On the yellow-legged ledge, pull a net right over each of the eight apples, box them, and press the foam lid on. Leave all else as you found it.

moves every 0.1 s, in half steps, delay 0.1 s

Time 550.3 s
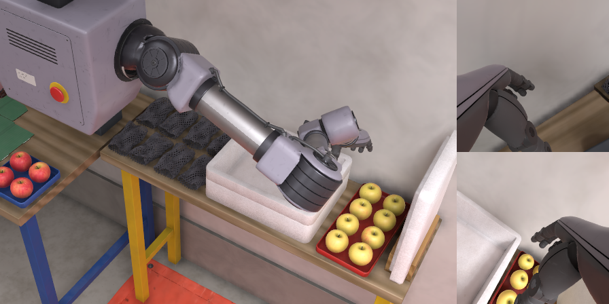C543 R587782540500600500552500585096t515488623i526605624m505606625r484606622l460602603e550706446 L412785670500600500448500415096t515512623i526395624m505394625r484394622l460398603e361757581

hold
R496494507 L507498498502506501500
R489486515502500501500 L516496495504516501500
R479476527504502501500 L527492494507526504500
R472468536506502502500 L534490492509534505500
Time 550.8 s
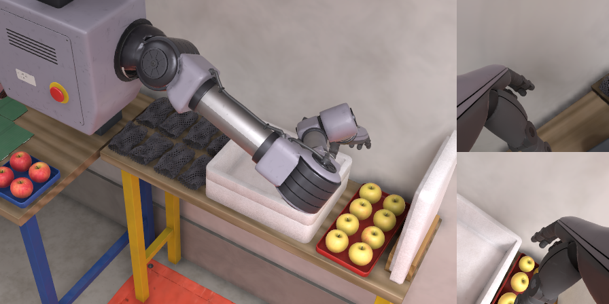C543 R586780542500600501552499585096t515488623i526605624m505606625r484606622l460602603e549707446 L414784670499600502442501419096t515512623i526395624m505394625r484394622l460398603e362758581

R468462544506502500500 L539490489509538505500
R465460548508504500500 L537490488509540505500
R460460548508504502500 L537490488511540504500
R460458548508504502500 L537488488511540504500
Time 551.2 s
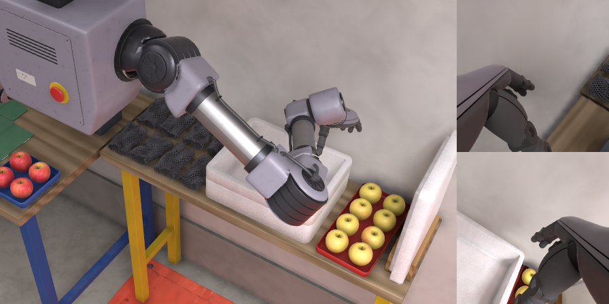C543 R578771553499600506555495584096t515488623i526605624m505606625r484606622l460602603e544722450 L423782668497599511420504440096t515512623i526395624m505394625r484394622l460398603e367759582

R461456547508502500500 L538490486511538504500
R463456547508502500500 L537490488511538504500
R463456545508502502500 L536492486512538502500
R461456547510504503500 L535490488514538502500
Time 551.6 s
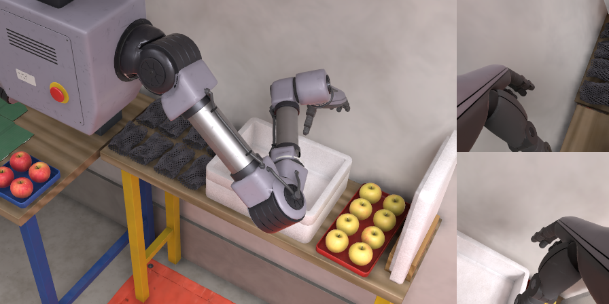C543 R570762563498599512556491582096t515488623i526605624m505606625r484606622l460602603e536739460 L430780665499598520407506464096t515512623i526395624m505394625r484394622l460398603e372760582

R461454547508504502500 L536492486514538502500
R461454547507502504500 L535492488514538502500
R463452547507502504500 L533490487514538502500
R464452543507502504500 L535490488514538502500
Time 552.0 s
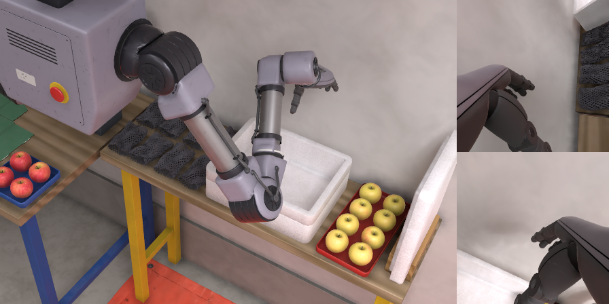C543 R562753572496598518558488580096t515488623i526605624m505606625r484606622l460602603e527754480 L437778663504595530401507491096t515512623i526395624m505394625r484394622l460398603e377761582

R462452543508502502500 L533492487512538502500
R462450543508502502500 L533494487513538500500
R464450543507502504500 L531492488515538500500
R464448541506500506500 L531492487515538500500
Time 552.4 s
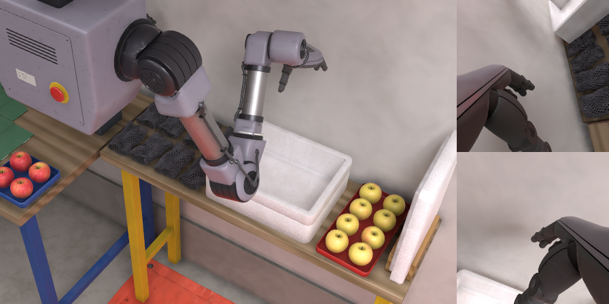C543 R554743581494597523560485579096t515488623i526605624m505606625r484606622l460602603e516760504 L444776660512592537402505519096t515512623i526395624m505394625r484394622l460398603e382761583

R467450538507500504500 L531492487515538500500
R467454534507502504500 L529494488515538500500
R470462529505502504500 L526496489513534500500
R478468525503500503500 L524496491510528501500
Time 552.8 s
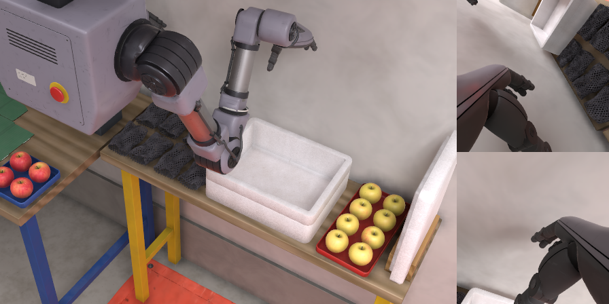C543 R548734588492596528561483577096t515488623i526605624m505606625r484606622l460602603e508759520 L450775658521588542409502542096t515512623i526395624m505394625r484394622l460398603e385761584

R487478517 L517496493506520500500
R494490506
L500500500500502500500
L498500499
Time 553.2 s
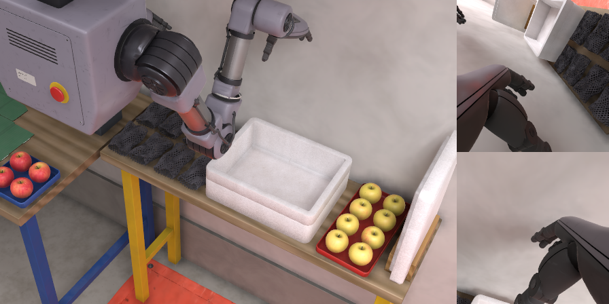C543 R546730591491595529561483577096t515488623i526605624m505606625r484606622l460602603e504757530 L453774657526587543415500552096t515512623i526395624m505394625r484394622l460398603e388761585

hold
B495499500
B483495500
B467491500
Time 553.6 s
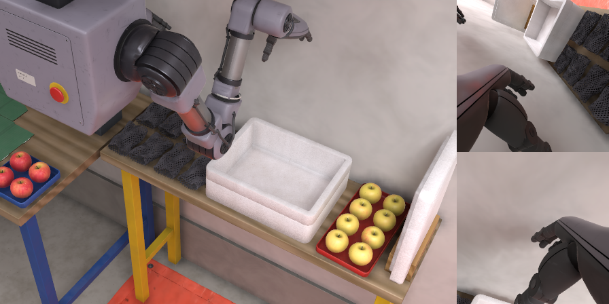C543 R545730589491595529561482577096t515488623i526605624m505606625r484606622l460602603e503757528 L452774656526586543415500552096t515512623i526395624m505394625r484394622l460398603e388761583

B454488499
B448487499
B449487500
B460489500
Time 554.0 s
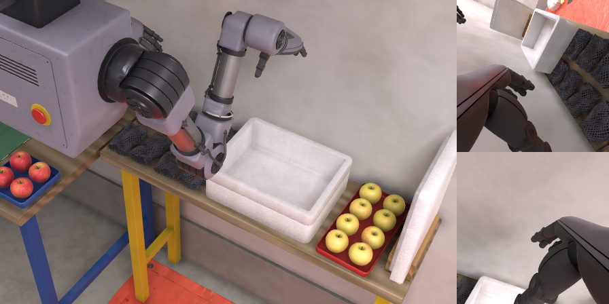C543 R539731568491595528561483577096t515488623i526605624m505606625r484606622l460602603e497757508 L446775635526587542415500552096t515512623i526395624m505394625r484394622l460398603e382761564

B475493500
hold
hold
hold
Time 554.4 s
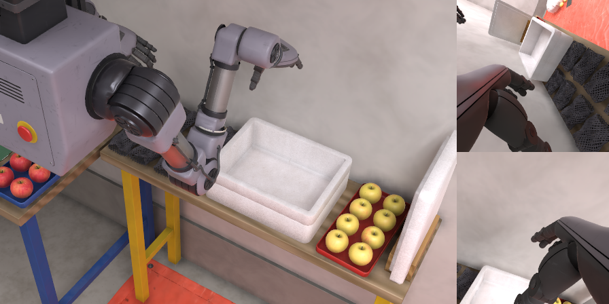C543 R538730562491595529561483577096t515488623i526605624m505606625r484606622l460602603e495757502 L445774629526587543415500552096t515512623i526395624m505394625r484394622l460398603e380761557

hold
hold
hold
hold
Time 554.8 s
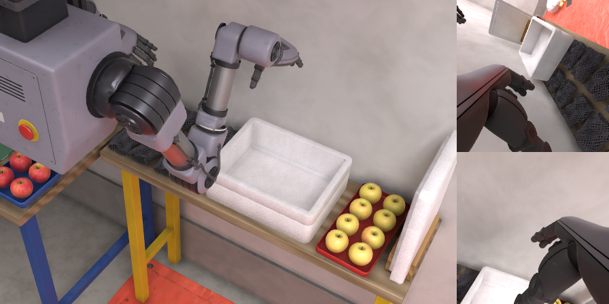C543 R538730563491595529561483577096t515488623i526605624m505606625r484606622l460602603e495757502 L445774629526587543415500552096t515512623i526395624m505394625r484394622l460398603e380761558

R500506500e500506500 L500506500e500506500
R500518500e500518500 L500518500e500518500
R500534500e500534500 L500534500e500534500
R500546500e499544498 L500546500e501544498
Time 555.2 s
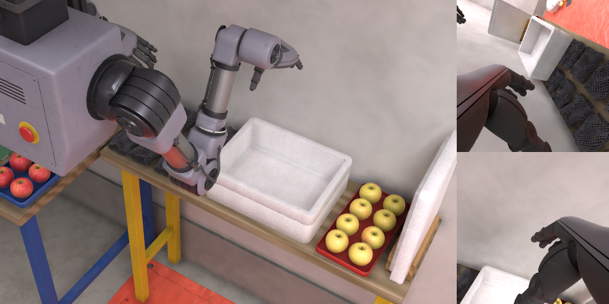C543 R538734563491595529561483577096t515488623i526605624m505606625r484606622l460602603e495760502 L445778629526587543415500552096t515512623i526395624m505394625r484394622l460398603e380764557

R500554500e494550492 L500554500e499546496
R500552500e496548493 L500552500e499544496
R500546500e499544498 L501546498e501544498
R500540500e502542501 L500540500e500542500
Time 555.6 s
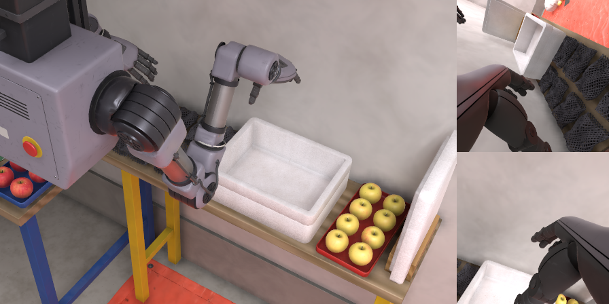C543 R538745563491595529561483577096t515488623i526605624m505606625r484606622l460602603e494770501 L445789629526587543415500552096t515512623i526395624m505394625r484394622l460398603e380773557

R500542500e500542500 L500542500e500542500
R500544500e500544500 L500544500e500544500
R500544500e500544500 L500544500e500544500
R500542500e501544502 L500542500e499544502
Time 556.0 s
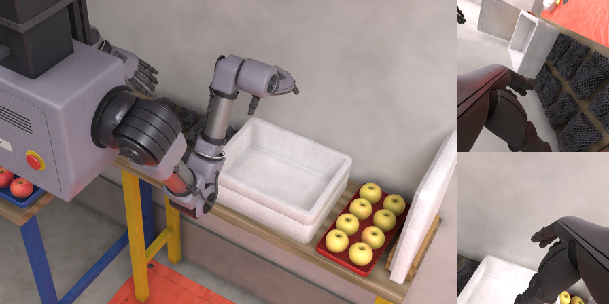C543 R538752563491595529561483577096t515488623i526605624m505606625r484606622l460602603e494777501 L445796629526587543415500552096t515512623i526395624m505394625r484394622l460398603e380780557

R500542500e500544500 L500542500e500544500
R500542500e502542501 L500542500e500544500
R500542500e501544502 L500542500e499544502
R500532500e505538510 L500532500e501542504
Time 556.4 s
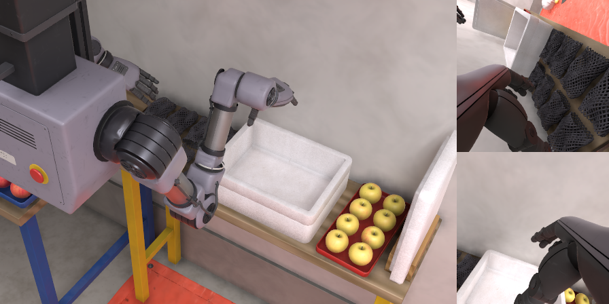C543 R538762563491595529561483577096t515488623i526605624m505606625r484606622l460602603e495788501 L445806629526587543415500552096t515512623i526395624m505394625r484394622l460398603e380791557

R500520500e505528510 L500520500e501530504
hold
hold
hold
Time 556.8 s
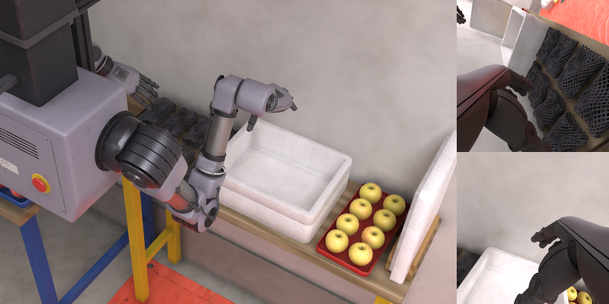C543 R538764563491595529561483577096t515488623i526605624m505606625r484606622l460602603e495791502 L445808629526587543415500552096t515512623i526395624m505394625r484394622l460398603e380795557

hold
R500502500
hold
Lr501507501l500501500
Lr503533498l504518506
Lr505561474l510548499
